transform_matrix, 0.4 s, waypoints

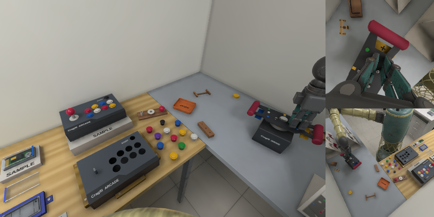R 697 -348 152, -1 -12 -99, -99 16 -1, 16. Base. Camera 129 28 575, 72 26 -65, 34 -94 0
matrix: -0.164 -0.986 -0.009 0.697 -0.979 0.164 -0.121 -0.348 0.121 -0.011 -0.993 0.152; gripper: 0.016
base: 0.000 0.000 0.000

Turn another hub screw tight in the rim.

matrix: -0.306 -0.952 -0.031 0.694 -0.945 0.307 -0.110 -0.347 0.114 -0.004 -0.994 0.154; gripper: 0.006
base: 0.000 0.000 0.001
